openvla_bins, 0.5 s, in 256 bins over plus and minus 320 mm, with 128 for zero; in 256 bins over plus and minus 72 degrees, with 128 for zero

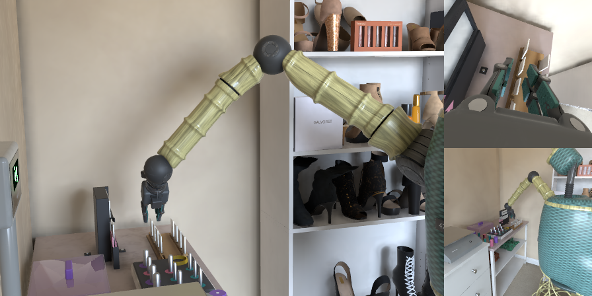R -233 214 1792, -18 65 74, 96 -5 28, 30. Base. Camera 605, -1 -99 -15

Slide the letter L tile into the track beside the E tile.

131 130 139 129 129 128 68 128 128 128
